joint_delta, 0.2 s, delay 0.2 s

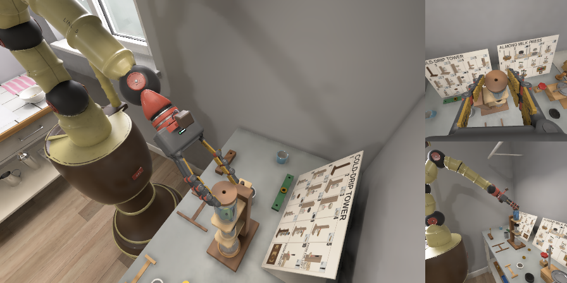R joints 3 -9 37 100 -61 8 -112, 693 -72 419, 73 -16 -66, -23 -97 -1, 57. Torso joints 255. Base. Camera 827 -278 838, -39 56 -74, 87 49 -8

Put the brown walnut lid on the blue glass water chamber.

R501476552472474497527493 B500500500
